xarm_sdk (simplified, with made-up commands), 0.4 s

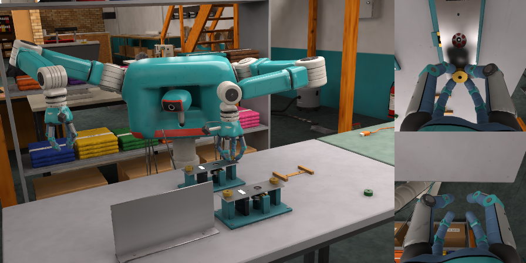R 419 -365 165, 0 1 -100, -32 -95 -1, 34, tips 0 -24 123, 24 0 123, 0 24 123, -24 0 123. L 382 166 85, -1 0 -100, -35 -94 0, 26, tips 0 19 122, 20 0 122, 0 -20 122, -19 0 122. Camera 1581 59 522, -96 0 -28, 1 100 -5
right.set_servo_cartesian([418.6, -365.0, 165.0, -179.4, -0.1, -18.9])
right.set_gripper_position(231)
right.move_thumb(0.0, -24.0, 123.1)
right.move_index(24.1, 0.0, 123.4)
right.move_middle(0.0, 23.7, 123.3)
right.move_ring(-23.6, 0.0, 122.8)
left.set_servo_cartesian([381.6, 165.7, 85.4, 179.9, 0.7, -20.5])
left.set_gripper_position(172)
left.move_thumb(0.0, 19.3, 122.0)
left.move_index(19.5, 0.0, 122.5)
left.move_middle(0.0, -19.7, 122.2)
left.move_ring(-19.5, 0.0, 122.4)

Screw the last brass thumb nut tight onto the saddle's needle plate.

right.set_servo_cartesian([418.5, -364.9, 165.0, -179.5, -0.1, -18.9])
right.set_gripper_position(230)
right.move_thumb(0.0, -23.8, 123.0)
right.move_index(24.6, 0.0, 123.5)
right.move_middle(0.0, 23.6, 123.3)
right.move_ring(-24.1, 0.0, 123.2)
left.set_servo_cartesian([381.5, 166.1, 85.9, 180.5, 0.2, 32.5])
left.set_gripper_position(166)
left.move_thumb(0.0, 19.2, 122.0)
left.move_index(17.9, 0.0, 122.3)
left.move_middle(0.0, -19.5, 122.6)
left.move_ring(-19.6, 0.0, 122.4)
